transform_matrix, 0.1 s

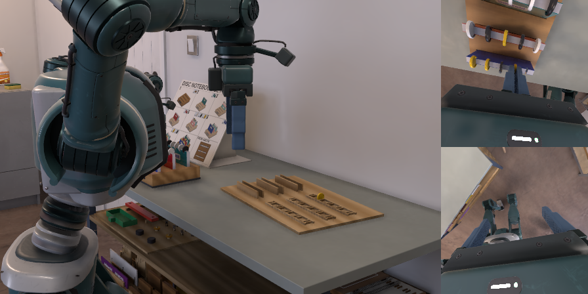R 289 -202 338, 0 0 -100, 0 -100 0, 110. L 98 637 112, -1 1 -100, 51 -86 -1, 3. Base. Camera 203 -1163 546, 6 97 -23, 100 -6 0
right matrix: 1.000 -0.001 0.002 0.289 -0.001 -1.000 0.004 -0.202 0.002 -0.004 -1.000 0.338; gripper: 0.110
left matrix: 0.863 0.505 -0.006 0.098 0.506 -0.863 0.010 0.637 0.000 -0.012 -1.000 0.112; gripper: 0.003
base: 0.000 0.000 0.000

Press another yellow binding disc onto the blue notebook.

right matrix: 1.000 -0.001 0.001 0.290 -0.001 -1.000 0.002 -0.200 0.001 -0.002 -1.000 0.338
left matrix: 0.863 0.505 -0.009 0.098 0.505 -0.863 0.004 0.637 -0.006 -0.008 -1.000 0.115; gripper: 0.000
